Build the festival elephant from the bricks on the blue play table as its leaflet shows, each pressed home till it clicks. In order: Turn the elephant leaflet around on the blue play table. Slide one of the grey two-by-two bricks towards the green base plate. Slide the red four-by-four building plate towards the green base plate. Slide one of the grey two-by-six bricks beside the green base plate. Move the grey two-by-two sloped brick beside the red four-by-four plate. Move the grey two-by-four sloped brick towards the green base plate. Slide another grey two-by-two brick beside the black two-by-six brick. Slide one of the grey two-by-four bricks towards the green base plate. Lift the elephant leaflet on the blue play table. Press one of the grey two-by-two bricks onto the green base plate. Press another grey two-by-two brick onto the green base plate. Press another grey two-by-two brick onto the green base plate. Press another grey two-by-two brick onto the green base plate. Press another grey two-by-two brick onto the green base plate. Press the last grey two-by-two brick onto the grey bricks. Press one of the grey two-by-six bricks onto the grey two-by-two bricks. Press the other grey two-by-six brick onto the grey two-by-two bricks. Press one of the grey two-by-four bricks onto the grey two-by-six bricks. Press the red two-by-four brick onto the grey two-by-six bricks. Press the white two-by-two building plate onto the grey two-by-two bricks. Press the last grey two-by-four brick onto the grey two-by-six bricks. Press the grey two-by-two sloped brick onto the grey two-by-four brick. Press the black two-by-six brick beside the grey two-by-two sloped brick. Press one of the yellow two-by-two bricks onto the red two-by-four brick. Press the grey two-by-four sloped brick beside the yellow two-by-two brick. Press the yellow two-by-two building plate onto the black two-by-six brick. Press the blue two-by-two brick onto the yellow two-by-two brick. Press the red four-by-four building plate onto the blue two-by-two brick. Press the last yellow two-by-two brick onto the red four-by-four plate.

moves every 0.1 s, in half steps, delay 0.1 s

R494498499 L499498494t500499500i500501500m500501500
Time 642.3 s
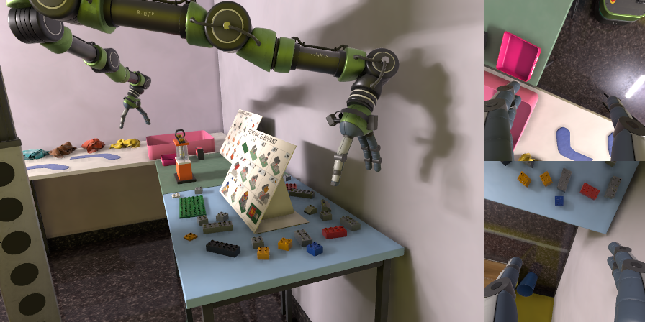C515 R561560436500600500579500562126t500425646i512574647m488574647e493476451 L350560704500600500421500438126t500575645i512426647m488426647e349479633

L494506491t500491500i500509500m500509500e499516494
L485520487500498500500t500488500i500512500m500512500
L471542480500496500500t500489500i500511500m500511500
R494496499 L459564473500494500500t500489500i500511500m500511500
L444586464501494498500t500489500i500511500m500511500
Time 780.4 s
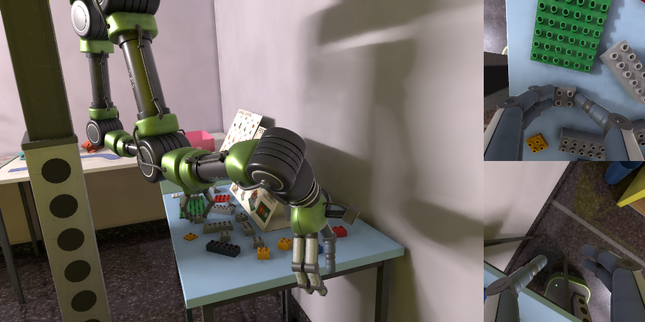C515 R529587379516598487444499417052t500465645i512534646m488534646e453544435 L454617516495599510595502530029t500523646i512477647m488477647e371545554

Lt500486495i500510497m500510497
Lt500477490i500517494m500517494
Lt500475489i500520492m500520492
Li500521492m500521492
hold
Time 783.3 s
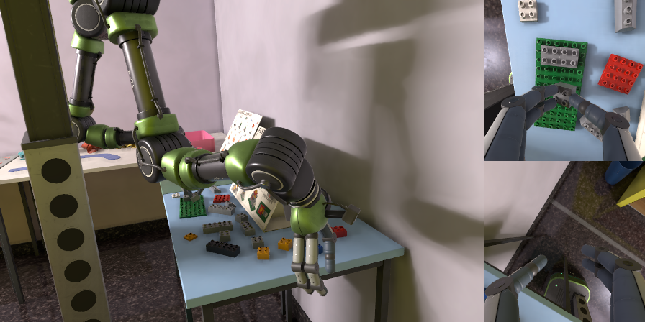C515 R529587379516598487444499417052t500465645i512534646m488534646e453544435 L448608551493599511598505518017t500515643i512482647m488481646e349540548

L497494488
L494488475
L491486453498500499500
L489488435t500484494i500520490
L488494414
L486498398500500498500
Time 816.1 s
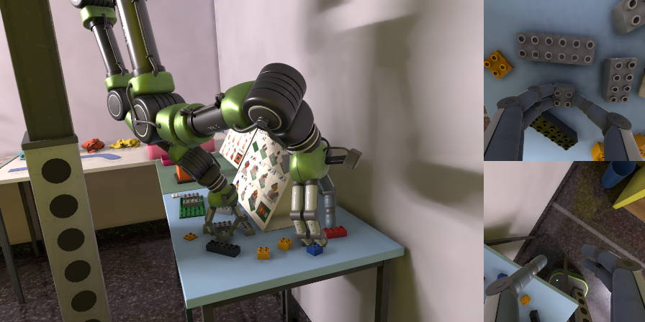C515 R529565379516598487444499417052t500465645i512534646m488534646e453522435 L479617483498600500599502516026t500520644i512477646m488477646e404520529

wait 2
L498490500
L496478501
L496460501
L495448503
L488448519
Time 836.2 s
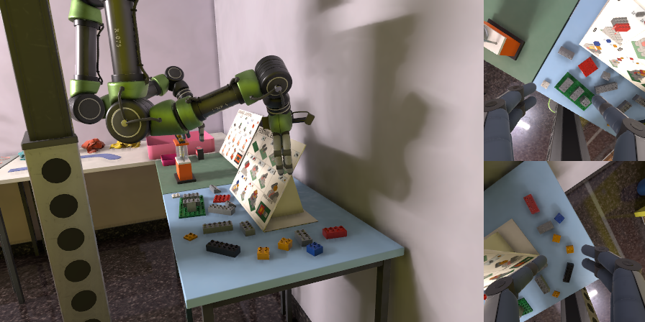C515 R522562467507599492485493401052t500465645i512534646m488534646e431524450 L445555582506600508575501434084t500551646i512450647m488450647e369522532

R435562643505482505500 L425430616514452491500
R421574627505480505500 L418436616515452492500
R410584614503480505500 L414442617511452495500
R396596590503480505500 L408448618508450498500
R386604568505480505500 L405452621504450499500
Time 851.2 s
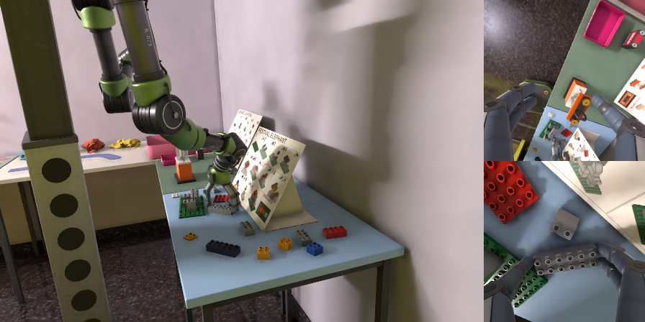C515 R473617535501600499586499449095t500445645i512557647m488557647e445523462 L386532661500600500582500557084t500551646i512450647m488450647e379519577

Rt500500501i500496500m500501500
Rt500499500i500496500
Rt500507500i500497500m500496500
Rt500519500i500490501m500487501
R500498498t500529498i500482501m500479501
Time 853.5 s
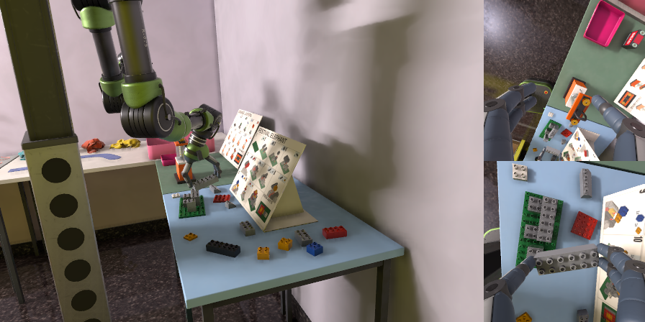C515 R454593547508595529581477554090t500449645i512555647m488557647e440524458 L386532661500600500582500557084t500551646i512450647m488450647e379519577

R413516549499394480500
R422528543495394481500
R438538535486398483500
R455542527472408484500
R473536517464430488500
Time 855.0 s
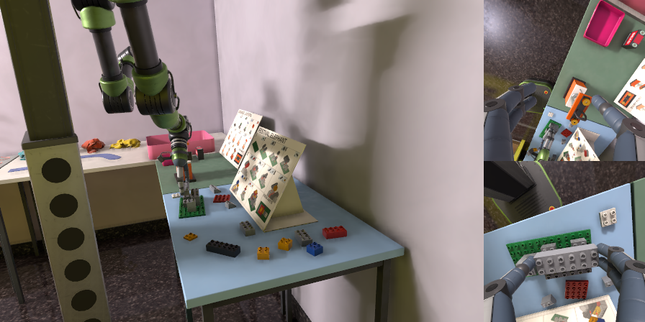C515 R436603557500600503493497600090t500449645i512555647m488557647e437514493 L386532661500600500582500557084t500551646i512450647m488450647e379519576

hold
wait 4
R499498496
hold
hold
hold
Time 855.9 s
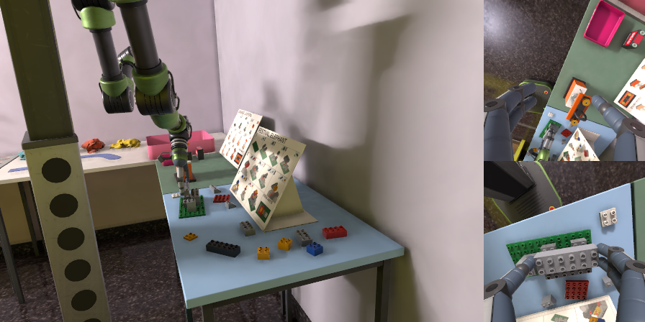C515 R436603557500600503493497600090t500449645i512555647m488557647e437514493 L386532661500600500582500557084t500551646i512450647m488450647e379519576

R503504493498498500500
R504508493
R506516492
R505520495
R505522497
R503518497
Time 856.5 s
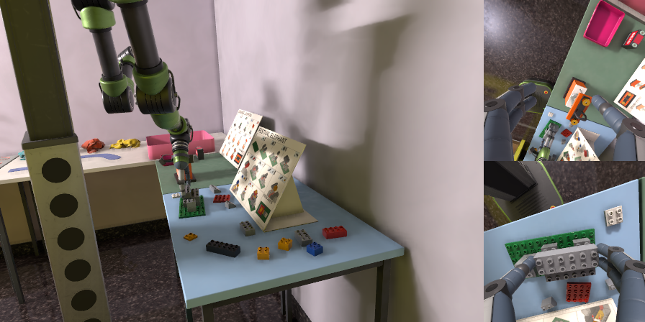C515 R437607556500600502492498600090t500449645i512555647m488557647e437513495 L386532661500600500582500557084t500551646i512450647m488450647e379519576

R502514500
R500510498500500500500
R500508498
R499506496
R500504498
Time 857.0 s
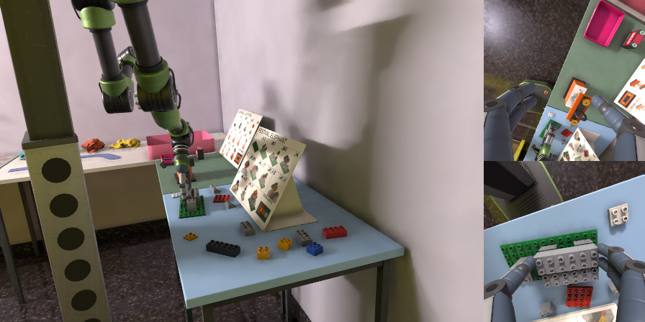C515 R438609556500600501492499600090t500449645i512555647m488557647e437512497 L386532661500600500582500557084t500551646i512450647m488450647e379519576

hold
hold
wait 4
R501508496
R503516493502500501500
R503524493
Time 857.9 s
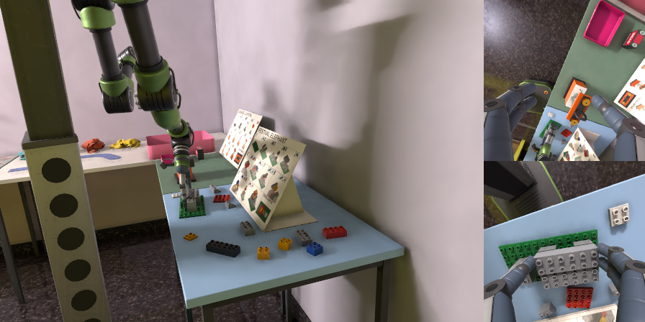C515 R438610557500600501492499600090t500449645i512555647m488557647e437511498 L386532661500600500582500557084t500551646i512450647m488450647e379519576

R504528491502500501500
R504524491
hold
R502514491
hold
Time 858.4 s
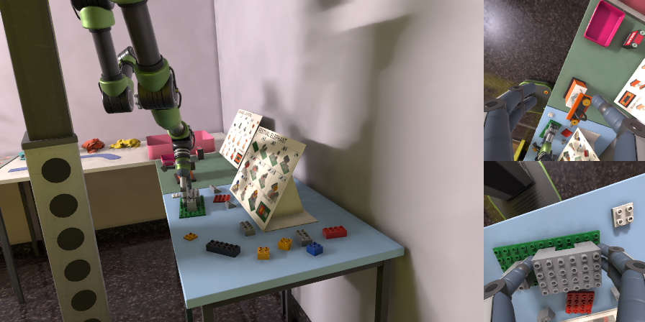C515 R438613557499600503491497600089t500450645i512555647m488557647e438510499 L386532661500600500582500557084t500551646i512450647m488450647e379519576

hold
R501502494t500521499i500481501m500481501
R499494494498502499500t500507500i500494501m500494501
R499492494t500499500i500501500m500501500
Rt500498500i500502500m500502500
Rt500497500i500503500m500503500
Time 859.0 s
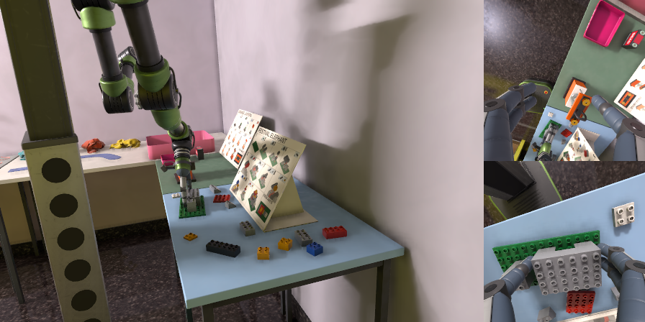C515 R438612556499600502492498600092t500448645i512557647m488558647e438511499 L386532662500600500582500557084t500551646i512450647m488450647e379519576

Rt500496500i500504500m500504500
Rt500492500
R500496498t500494500i500501500m500501500
R500490500t500497500i500498500m500497500
R500478500m500496500
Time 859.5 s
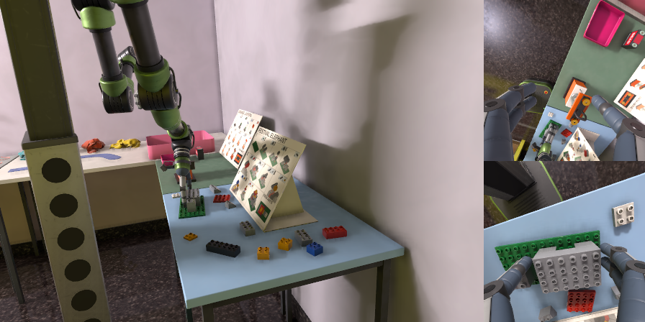C515 R438612556499600502492498600104t500441645i512561647m488562647e438511499 L386532661500600500582500557084t500551646i512450647m488450647e379519576

R500462498
R499448496
R499446496
R499454496
R499470496
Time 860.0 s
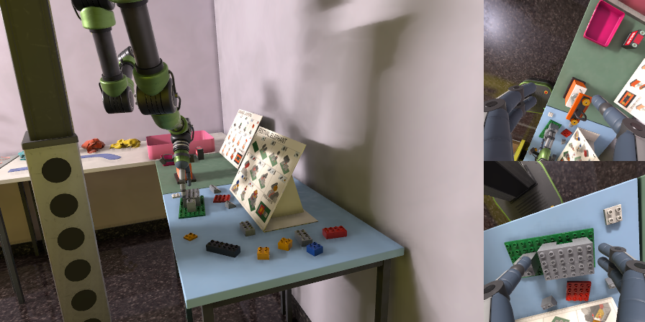C515 R438604556499600502492498600101t500440645i512559647m488559647e438514493 L386532661500600500582500557084t500551646i512450647m488450647e379519576

hold
hold
hold
hold
R501510496513500501500t500505500i500496500m500496500
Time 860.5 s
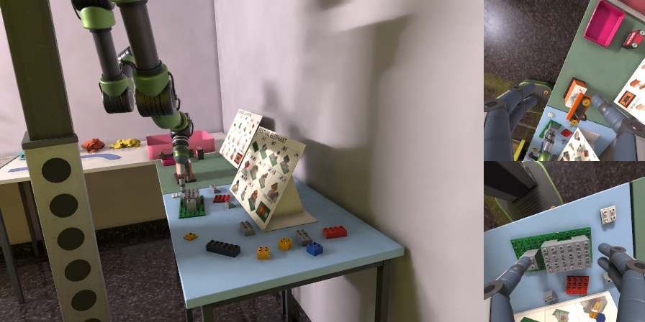C515 R438600556499600502492498600101t500440645i512559647m488559647e438515491 L386532662500600500582500557084t500551646i512450647m488450647e379519576

R500520492529500501500t500513500i500489500m500488500
R500524473546500502500t500513500i500489500m500488500
R500516455556502501500t500513500i500489500m500488500
R498494439548514503500t500513500i500488500m500488500
R498474431535528508500t500511500i500488500m500488500
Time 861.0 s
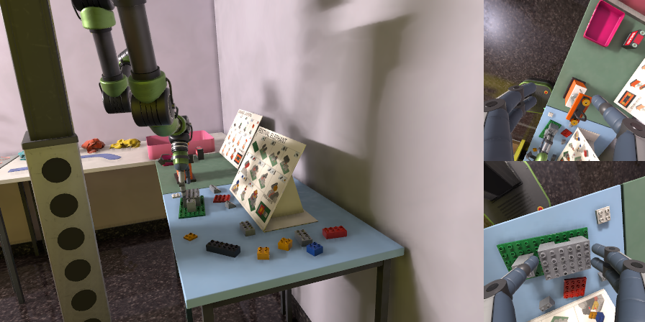C515 R438604554498597523492477597076t500454645i512548647m488547647e438521475 L386532662500600500582500557084t500551646i512450647m488450647e379519576

R517462414522540513500t500505500i500490500m500495500
R541460394516548515500t500504500i500495500m500495500
R570464377513550513500t500502500i500499500m500498500
R589470372512548509500t500507499i500497499m500495499
R602478375509546504500t500501500i500498500m500499500
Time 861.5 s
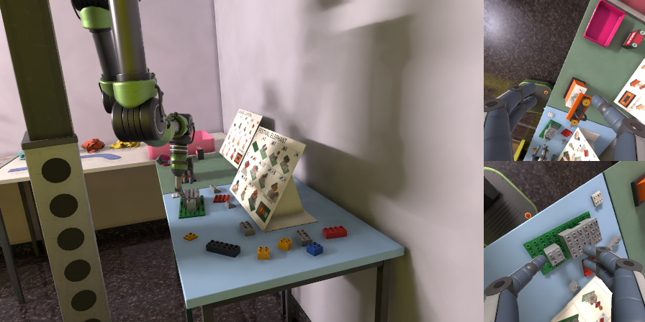C515 R444597535501591542521459589054t500464645i512536647m488536647e437524443 L386532662500600500582500557084t500551646i512450647m488450647e379519577

R608484380504542499500m500499500
R611490388499540496500
R615494393495538495500
R618498398493538496500
R620500400491538496500
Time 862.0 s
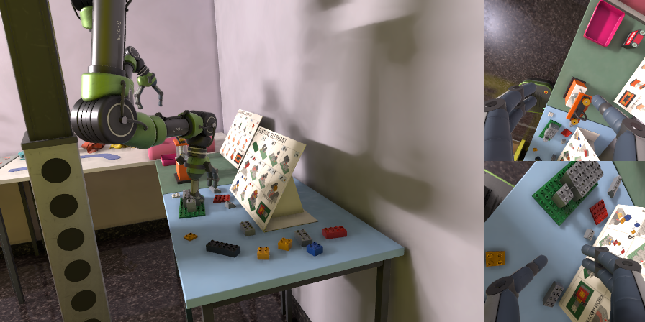C515 R467593510513589543548457576051t500466645i512534647m488534646e424520427 L386532661500600500582500557084t500551646i512450647m488450647e379519577

R623504403487538497500
R628508404485538497500
R632512407484538500500
R639516408485540499500
R642520413486542501500
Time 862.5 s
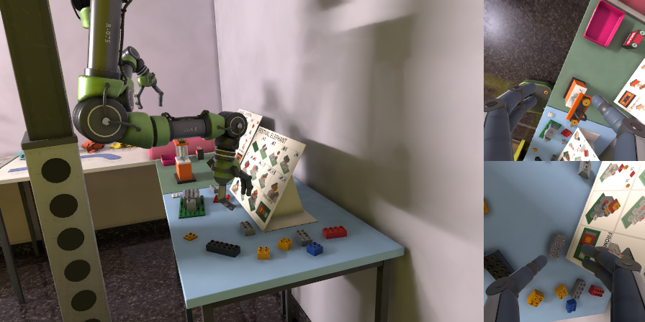C515 R493594490524592531567461563051t500466645i512534647m488534646e419521439 L386532661500600500582500557084t500551646i512450647m488450647e379519577

R645526419488546503500
R646534431491550504500
R643542446492552508500
R622546469490550521500
R594542490489544531500
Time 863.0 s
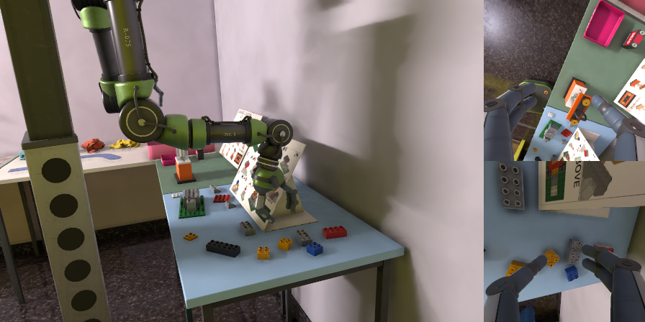C515 R524600473529595514586467539051t500466645i512534647m488534646e441524451 L386532661500600500582500557084t500551646i512450647m488450647e379519577

R558530503488532538500
R533518509490520535500
R514510507492510529500
R507504504495506522500
hold
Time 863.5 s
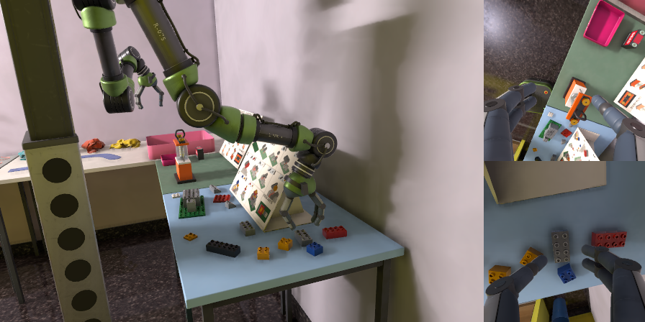C515 R538607473508600502598492520051t500466645i512534647m488534646e472517458 L386532661500600500582500557084t500551646i512450647m488450647e379519576

hold
hold
R500500500
hold
hold
hold
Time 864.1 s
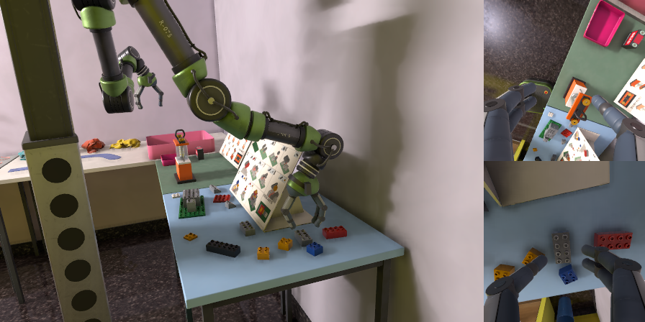C515 R538608473502600501598498519051t500466645i512534647m488534646e477515459 L386532661500600500582500557084t500551646i512450647m488450647e379519576

R496522499t500504500i500496500m500496500
R491544498500500502500t500505500i500495500m500495500
R491554498i500495500
R494544499t500505500i500495500m500495500
R498526499t500505500i500495500m500495500
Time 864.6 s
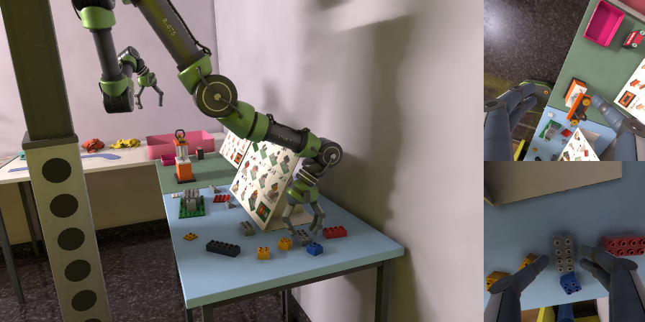C515 R537615473502600501598498519042t500470645i512529647m488530646e481513460 L386532661500600500582500557084t500551646i512450647m488450647e379519577

Rt500505500i500495500m500495500
Rt500504500i500495500m500495500
Rt500504500i500495500m500495500
Rt500504500i500495500m500495500
Rt500499500i500498500m500495500
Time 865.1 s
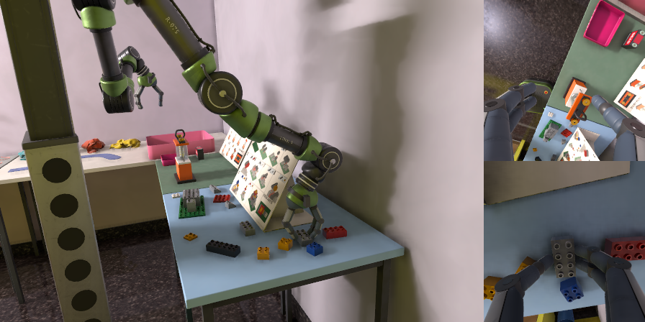C515 R537617473502600501598498519030t500476645i512523647m488523647e484512461 L386532661500600500582500557084t500551646i512450647m488450647e379519577

Rt500505499i500496499m500497499
Rt500515495i500489496m500490497
Rt500525490i500482493m500484494
Rt500525489i500481493m500482493
Ri500479492m500480492
hold
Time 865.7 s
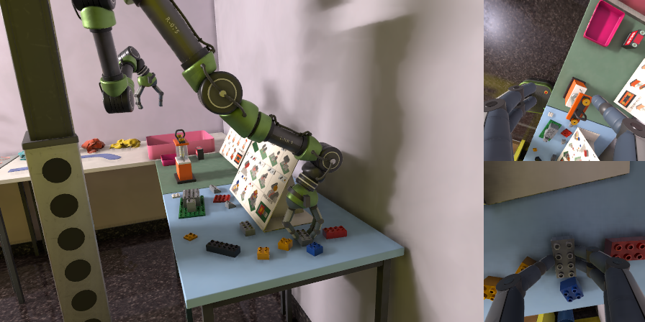C515 R537617473502600501598498519025t500479644i512521647m488521646e484512461 L386532661500600500582500557084t500551646i512450647m488450647e379519577

hold
R500488498
R500478498
R500460498
R496450499500500498500
R493454497502502489500
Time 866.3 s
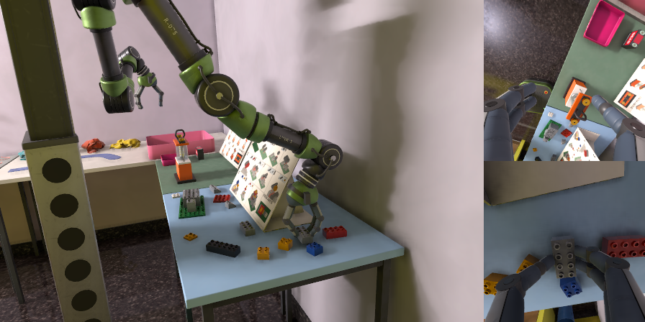C515 R537613473502600501598498519025t500479644i512521647m488521646e479514460 L386532661500600500582500557084t500551646i512450647m488450647e379519577

R488468494504506481500
R479476490507512470500
R469470489510520465500
R444456497513530466500
R422444508516540472500
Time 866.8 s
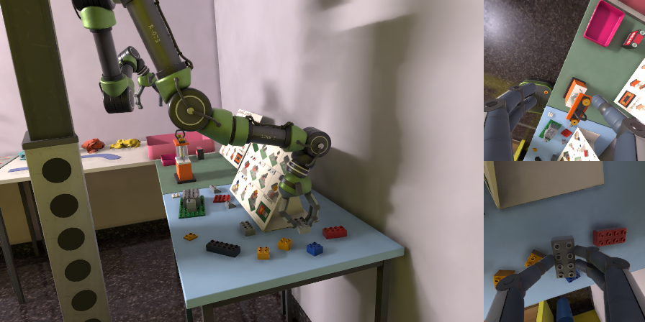C515 R534605472519598504598480510025t500479644i512521647m488521646e456522454 L386532661500600500582500557084t500551646i512450647m488450647e379519577

R397440532519546483500
R381444553519548493500
R373452573521546503500
R372462583520542508500
R373470591523540509500
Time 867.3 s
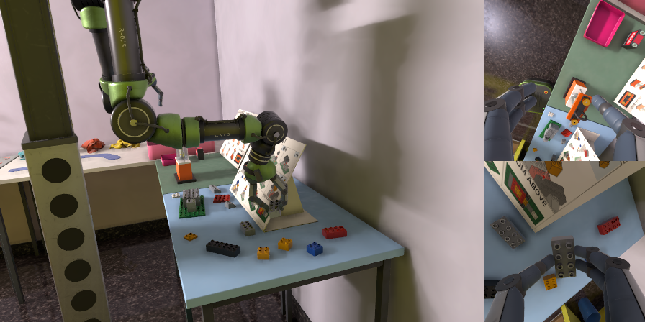C515 R514594480530595507593472478025t500479644i512521647m488521646e431524449 L386532661500600500582500557084t500551646i512450647m488450647e379519577

R376476595521536511500
R379482598522536515500
R382486602521534518500
R385490605519534520500
R387494606517532521500
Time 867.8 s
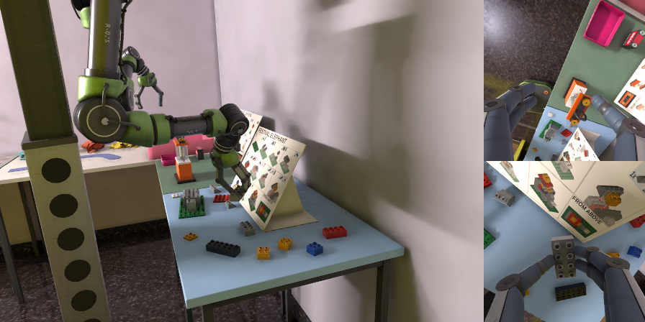C515 R487589501525596512585484450025t500479644i512521647m488521646e418521437 L386532661500600500582500557084t500551646i512450647m488450647e379519577

R392498608514532523500
R394500609510532524500
R397502614506534525500
R398506618504536524500
R403510621499540521500
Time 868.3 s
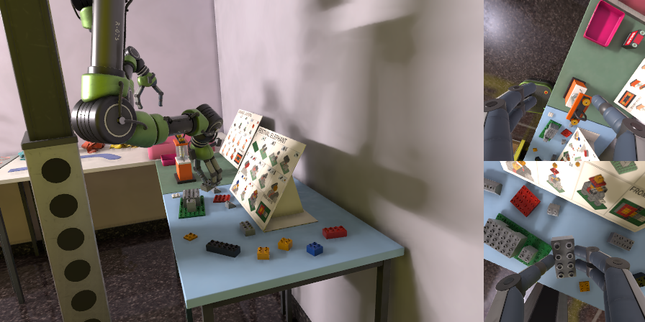C515 R462588527512598515569502428025t500479644i512521647m488521646e429521431 L386532661500600500582500557084t500551646i512450647m488450647e379519577

R406516625494542520500
R413522629490546517500
R422528631485550516500
R444532620484550510500
R466532600483548506500
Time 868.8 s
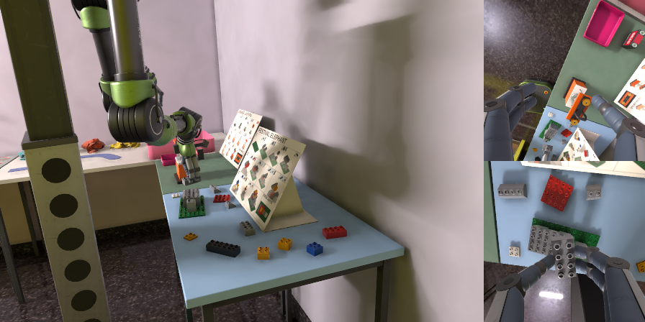C515 R443593553503600505540503409025t500479644i512521647m488521646e439524453 L386532661500600500582500557084t500551646i512450647m488450647e379519577

R490528570486540503500
R502522545488532503500
R507514521494520501500
hold
hold
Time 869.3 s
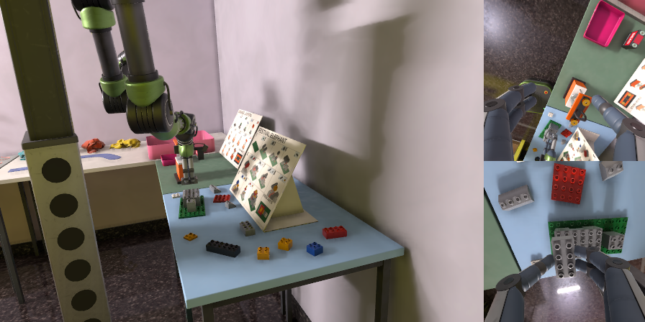C515 R441598566501600495517495402025t500479644i512521647m488521646e439523467 L386532662500600500582500557084t500551646i512450647m488450647e379519576

hold
hold
hold
hold
R500498498
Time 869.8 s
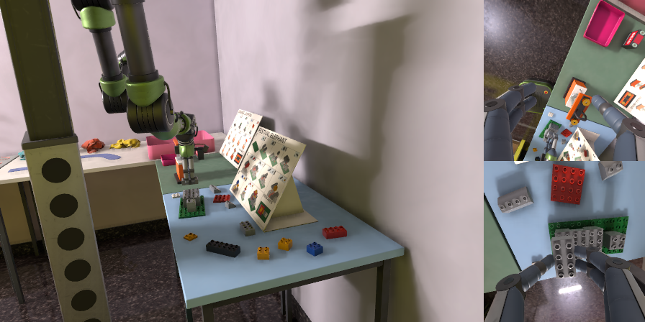C515 R442599566501600495516495401025t500479644i512521647m488521646e439523467 L386532661500600500582500557084t500551646i512450647m488450647e379519576

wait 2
R499512496500502500500
R499526494502504500500
R499534494
R499530496
R501522498
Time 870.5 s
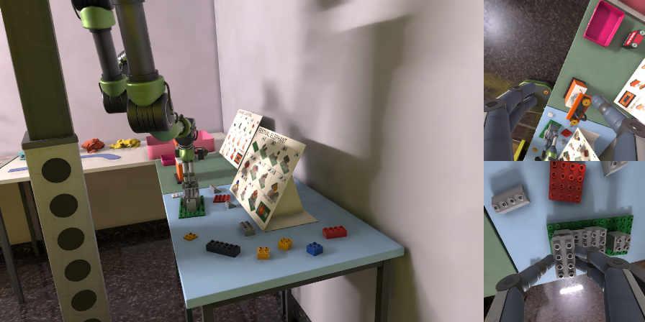C515 R442603566501600495514495401025t500479644i512521647m488521646e439522468 L386532661500600500582500557084t500551646i512450647m488450647e379519576

R500514498
hold
R499502496
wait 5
R499508496
R499518496498500499500
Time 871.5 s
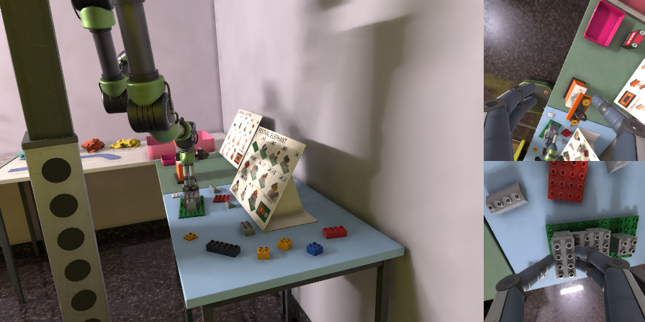C515 R442605566501600496514496401025t500479644i512521647m488521646e439522469 L386532661500600500582500557084t500551646i512450647m488450647e379519576

R499526494t500522491m500479492
R498530492496500499500
R500526492t500523490m500480493
hold
hold
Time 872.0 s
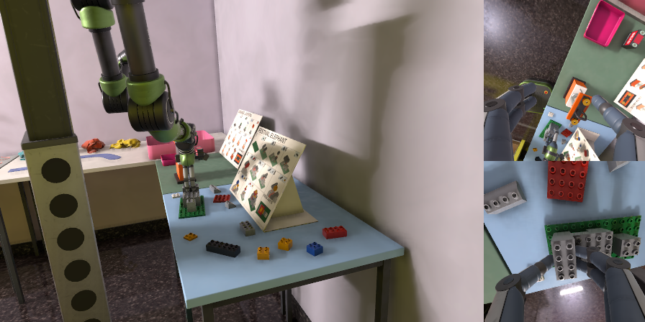C515 R442607566501600494514494401025t500479644i512521646m488522646e439522471 L386532661500600500582500557084t500551646i512450647m488450647e379519576

hold
R500508492t500512496i500489497m500490497
R501496494502500501500t500499500i500499500m500499500
R499494494t500499500i500501500m500501500
Rt500498500i500503500m500503500
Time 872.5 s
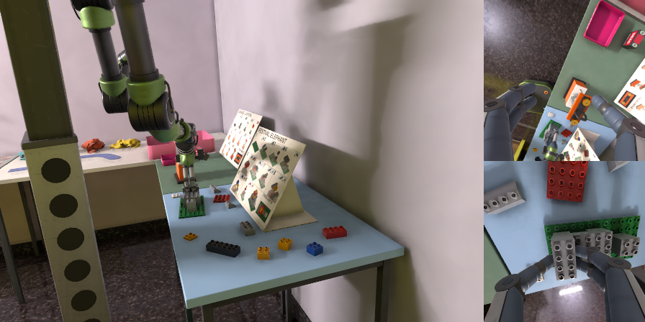C515 R442607566501600494514494401028t500477644i512522646m488522646e439522470 L386533662500600500582500557084t500551646i512450647m488450647e379519577

Rt500498500i500504500m500504500
Rt500497500i500504500m500504500
R500498498
Rt500498500i500502500
Rt500497501i500502500m500502500
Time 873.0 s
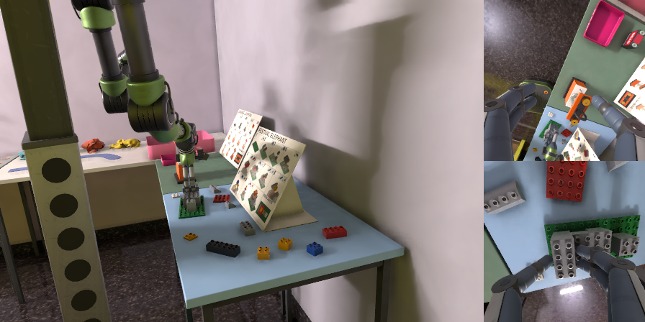C515 R441607566501600495514495401036t500474644i512527646m488527646e439522469 L386532661500600500582500557084t500551646i512450647m488450647e379519576

hold
Rt500497501
R500496498t500494500i500504500m500504500
R500488498t500487500i500513500m500513500
R500478498t500480500i500520500m500520500
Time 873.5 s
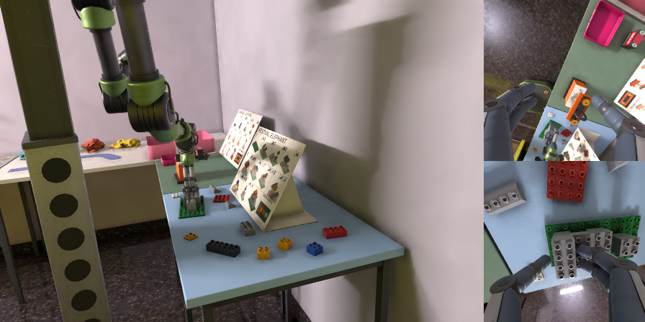C515 R442607566501600495514495401042t500470645i512529646m488529646e439522469 L386532661500600500582500557084t500551646i512450647m488450647e379519576

R499462496t500483500i500517500m500517500
R499452496502496500500i500511500
R501454496506482499500t500496500
R502466491512466499500m500502500
R506476482518446498500
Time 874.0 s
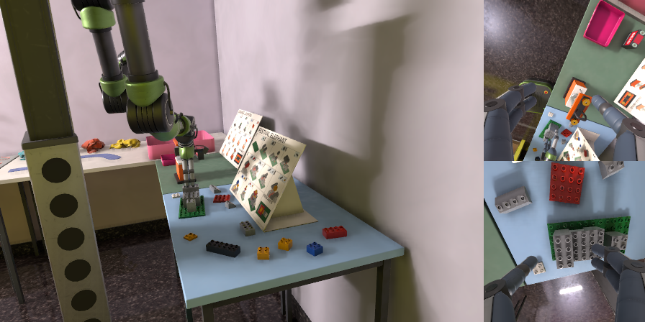C515 R442598566502600497520497402083t500449645i512550647m488549646e439523465 L386532661500600500582500557084t500551646i512450647m488450647e379519576

R510478473523432495500
R518478461524420488500
R525478447525414482500
R534478433523410476500
R541478421520408471500
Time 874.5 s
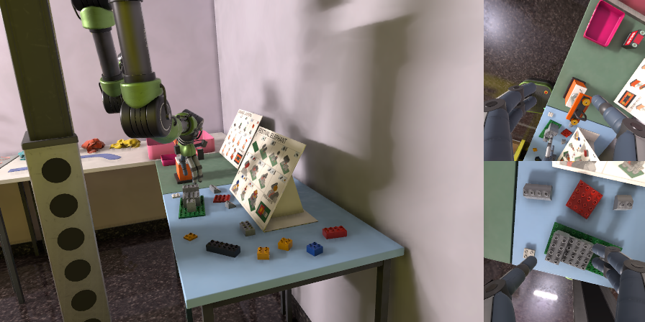C515 R445594559506599515567507426083t500449645i512550647m488550646e439524452 L386532661500600500582500557084t500551646i512450647m488450647e379519576

R549480410515406466500
R555484401509406461500
R561486393504410456500
R568488386500412455500
R573490382491414453500
